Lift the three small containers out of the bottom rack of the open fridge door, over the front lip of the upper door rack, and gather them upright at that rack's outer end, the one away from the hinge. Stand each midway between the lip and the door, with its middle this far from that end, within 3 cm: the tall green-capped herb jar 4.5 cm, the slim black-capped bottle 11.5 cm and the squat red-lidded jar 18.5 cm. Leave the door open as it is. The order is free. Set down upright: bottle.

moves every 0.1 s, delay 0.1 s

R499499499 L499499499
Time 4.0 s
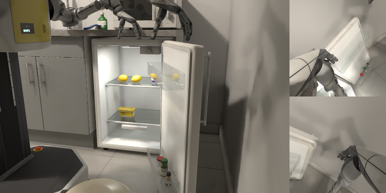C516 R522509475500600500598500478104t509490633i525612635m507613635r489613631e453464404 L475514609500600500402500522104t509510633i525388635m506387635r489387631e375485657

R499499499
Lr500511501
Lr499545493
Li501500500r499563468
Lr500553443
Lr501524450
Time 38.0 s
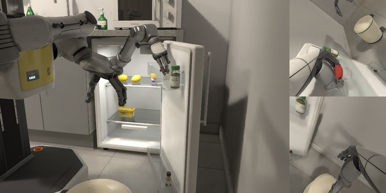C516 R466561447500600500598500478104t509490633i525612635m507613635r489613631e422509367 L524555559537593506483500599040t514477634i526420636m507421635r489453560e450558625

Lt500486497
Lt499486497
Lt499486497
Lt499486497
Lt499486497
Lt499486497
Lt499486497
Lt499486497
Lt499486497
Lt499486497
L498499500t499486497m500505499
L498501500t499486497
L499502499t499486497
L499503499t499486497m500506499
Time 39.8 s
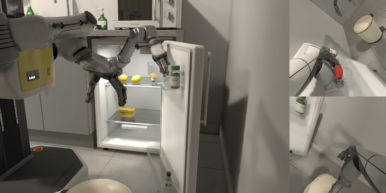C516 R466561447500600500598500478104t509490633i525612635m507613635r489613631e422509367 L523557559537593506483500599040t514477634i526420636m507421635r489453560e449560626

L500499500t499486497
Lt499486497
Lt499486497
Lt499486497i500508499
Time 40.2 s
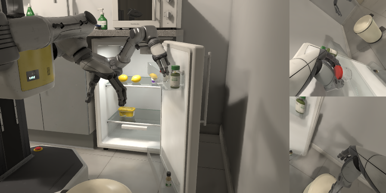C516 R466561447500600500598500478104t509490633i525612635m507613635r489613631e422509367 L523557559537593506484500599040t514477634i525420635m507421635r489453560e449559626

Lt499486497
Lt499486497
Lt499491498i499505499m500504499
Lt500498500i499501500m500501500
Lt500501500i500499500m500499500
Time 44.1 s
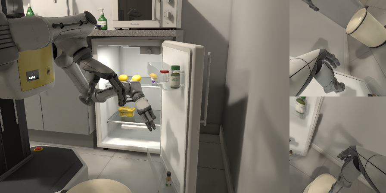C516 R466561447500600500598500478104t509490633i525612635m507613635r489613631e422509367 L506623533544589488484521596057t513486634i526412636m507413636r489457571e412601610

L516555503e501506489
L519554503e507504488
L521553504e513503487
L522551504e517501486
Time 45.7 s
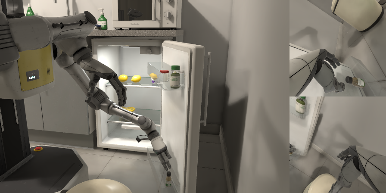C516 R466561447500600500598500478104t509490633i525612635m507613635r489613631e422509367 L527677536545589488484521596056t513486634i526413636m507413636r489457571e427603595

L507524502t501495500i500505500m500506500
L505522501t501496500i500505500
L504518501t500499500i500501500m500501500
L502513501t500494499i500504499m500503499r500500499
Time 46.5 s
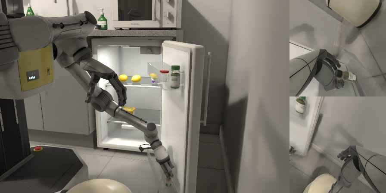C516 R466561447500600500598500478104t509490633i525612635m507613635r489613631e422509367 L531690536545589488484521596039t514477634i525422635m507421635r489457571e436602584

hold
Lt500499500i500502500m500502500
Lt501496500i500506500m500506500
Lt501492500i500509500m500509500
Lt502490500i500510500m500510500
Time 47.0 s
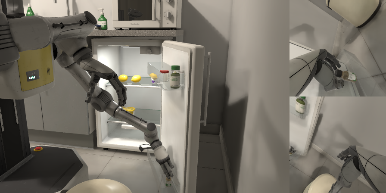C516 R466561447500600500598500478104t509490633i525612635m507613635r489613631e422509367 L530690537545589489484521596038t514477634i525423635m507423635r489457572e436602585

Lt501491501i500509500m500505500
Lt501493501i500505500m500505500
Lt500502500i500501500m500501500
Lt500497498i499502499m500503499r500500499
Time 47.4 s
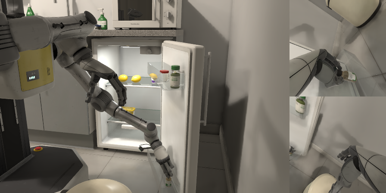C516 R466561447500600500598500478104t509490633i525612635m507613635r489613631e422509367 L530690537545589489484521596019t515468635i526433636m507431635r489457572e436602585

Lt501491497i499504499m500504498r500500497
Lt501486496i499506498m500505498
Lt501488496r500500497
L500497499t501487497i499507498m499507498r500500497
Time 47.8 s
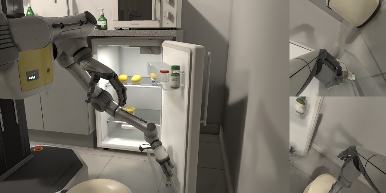C516 R466561447500600500598500478104t509490633i525612635m507613635r489613631e422509367 L530690537545589489484521596017t516467634i525433635m507433635r489456569e435602585

L500495500t501488497r500500497
L500489500t501488497r500500497
L499481500t501487496r500500497
L498470500t501487496r500499497
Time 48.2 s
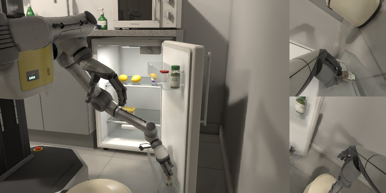C516 R466561447500600500598500478104t509490633i525612635m507613635r489613631e422509367 L531688536545589489484521596016t516467634i525434635m506434635r489456566e435602586

L498462500t500487496m500505498r500499497
L496454500t500488496
L493448499t500488496r500499498
L486446498t500488496
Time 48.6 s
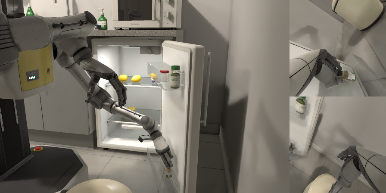C516 R466561447500600500598500478104t509490633i525612635m507613635r489613631e422509367 L530673536545589489484520597016t516467634i525434635m506434635r489455562e430601596

L480447497t500487497r500499499
L475449496t500487497r500499499e477501516
L472451496t500487497e477502513
L471452496t500487496e480501513
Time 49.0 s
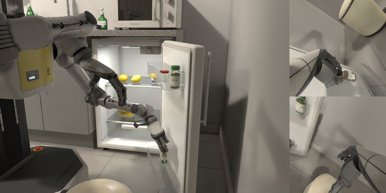C516 R466561447500600500598500478104t509490633i525612635m507613635r489613631e422509367 L522651535545589489483520597016t516467634i525434635m506434635r489454560e421601605

L473452496t500487496e485499513
L475450496t500487496e490497511
L478449497t500488496e495494510
L482447497t500488496e502492510
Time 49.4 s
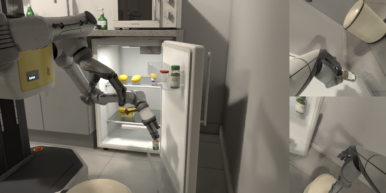C516 R466561447500600500598500478104t509490633i525612635m507613635r489613631e422509367 L510631534545589489483521596016t516466634i525434635m506434635r489454560e413601610

L485446498t500488496e509491510
L489445499t499488496e516489509
L494444499t499488496
L497443499500501500500t499488497
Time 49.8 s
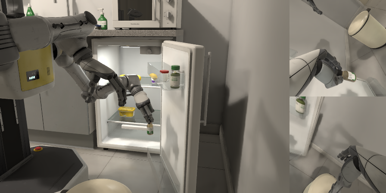C516 R466561447500600500598500478104t509490633i525612635m507613635r489613631e422509367 L504609533545589489483521596016t516467634i525434635m506434635r489454560e416597614

L499443500t499488497
L500443501t499487497e533477506
L501443502500502500500t499487496e534474506
L501443503500503501500t499487496e535470507
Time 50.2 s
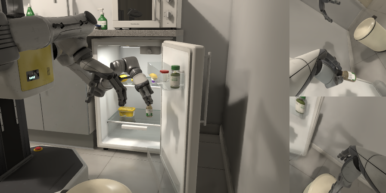C516 R466561447500600500598500478104t509490633i525612635m507613635r489613631e422509367 L503585533545588489484521597016t516467634i525434635m506434635r489454560e427588618

L501443504500503501500t499487496e535466508
L501443505500504501500t499488496e533463508
L501443506500505500500t499488496e530461507
L501443507500505501500t499488496e528459506
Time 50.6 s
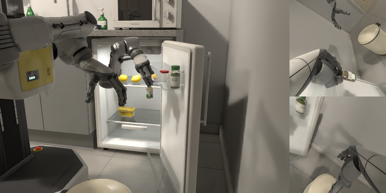C516 R466561447500600500598500478104t509490633i525612635m507613635r489613631e422509367 L504562534544589487488520597016t516467634i525434635m506434635r489454560e441575621

L501443508501506501500t499487496e527458504
L502443508501506501500t499487496e526458502
L507445508501506501500t499488496e525459499
L521455509501505501500t498488497e524464494
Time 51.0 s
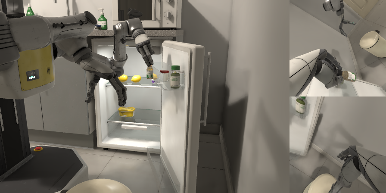C516 R466561447500600500598500478104t509490633i525612635m507613635r489613631e422509367 L504539537542589485496519598016t516467634i525434635m506434635r489454560e452557624

L536468510501504502500t498488497e523472488
L545489509502502503500t498488497
L545508508t498487496
L532526505501500500500t498487496
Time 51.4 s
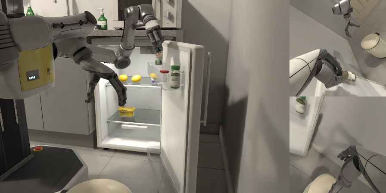C516 R466561447500600500598500478104t509490633i525612635m507613635r489613631e422509367 L517526541538591484501517599017t516467634i525434635m506434635r489454560e462545620

L516537502t498487496
L504539501t498487496
L500534500t498487496
L499527500t498488496
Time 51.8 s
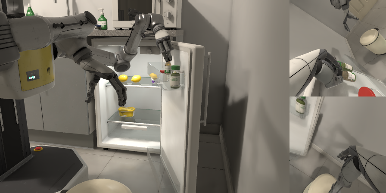C516 R466561447500600500598500478104t509490633i525612635m507613635r489613631e422509367 L526539543537591484501516599016t516467634i525434635m506434635r489454560e460551619

L499521499t498488496
L499514500t498488496
L499508500501500500500t498487496
L499503500t498488496
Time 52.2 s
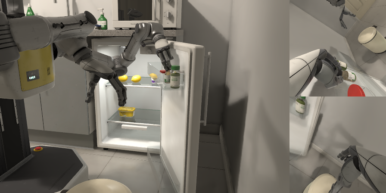C516 R466561447500600500598500478104t509490633i525612635m507613635r489613631e422509367 L526549543538591485501516599016t516467634i525434635m506434635r489454560e457557619

Lt498488496
Lt497488496
Lt497488497
Lt498491498i500505499m500504499
Lt499497499i500502499m500501499
Lt500500499i500499500m500499500
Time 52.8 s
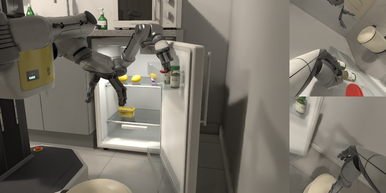C516 R466561447500600500598500478104t509490633i525612635m507613635r489613631e422509367 L526550543538591485501516599017t516467634i525434635m506434635r489454560e456557619

hold
Lt500501500i500499500m500499500
Li500499500m500499500
Lt500503500i500496500m500497500
Lm500497500
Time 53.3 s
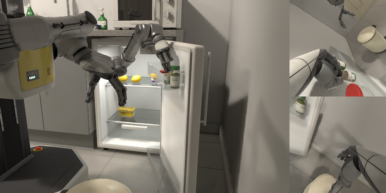C516 R466561447500600500598500478104t509490633i525612635m507613635r489613631e422509367 L526550543538591485501515599021t515470633i526433635m506432635r489454560e456557619

Lm500497500r500500501
Li500497500m500497500r500502505
L499498499t500500501r500501506
L497492499r500501506
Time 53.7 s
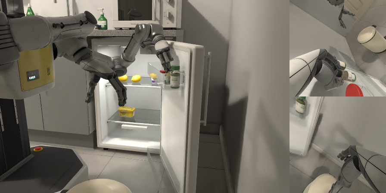C516 R466561447500600500598500478104t509490633i525612635m507613635r489613631e422509367 L526550543538591485501515599027t515472633i526428635m507428635r489455563e456557619

L496484499r500501506
L494476499r500501505
L490470499
L480469497e505488501
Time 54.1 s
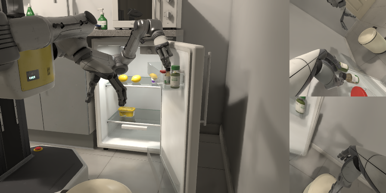C516 R466561447500600500598500478104t509490633i525612635m507613635r489613631e422509367 L525543543538591485501515599028t515472634i526427635m507427635r489456570e458554620

L469472495
L464481494m500499500
L463489494
L467495494
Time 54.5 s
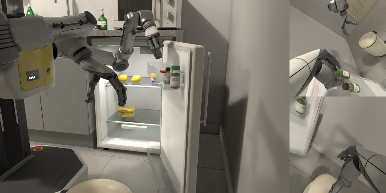C516 R466561447500600500598500478104t509490633i525612635m507613635r489613631e422509367 L512533541538591485501515599028t515472634i526427635m507427635r489456571e458549622

L471497495
L477497496
L483497497
L490498498
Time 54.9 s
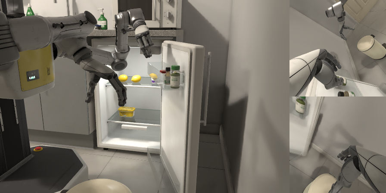C516 R466561447500600500598500478104t509490633i525612635m507613635r489613631e422509367 L501531539538591485501515599029t515472634i526427635m507426635r489456571e455549625

hold
hold
hold
hold
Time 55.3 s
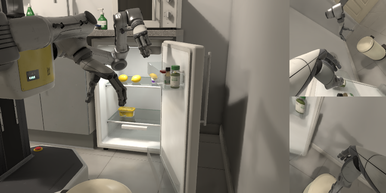C516 R466561447500600500598500478104t509490633i525612635m507613635r489613631e422509367 L500531538538591485501515599029t515472634i526427635m507426635r489456571e455549625

hold
hold
hold
hold
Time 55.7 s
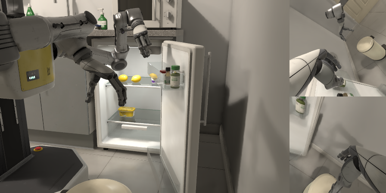C516 R466561447500600500598500478104t509490633i525612635m507613635r489613631e422509367 L500531538538591485501515599029t515472634i526427635m507426635r489456571e455549625

hold
hold
hold
hold
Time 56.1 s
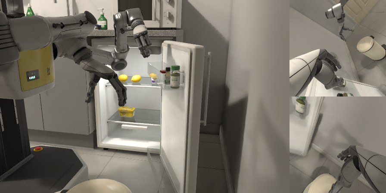C516 R466561447500600500598500478104t509490633i525612635m507613635r489613631e422509367 L500531538538591485501515599029t515472634i526427635m507426635r489456571e455549625

done
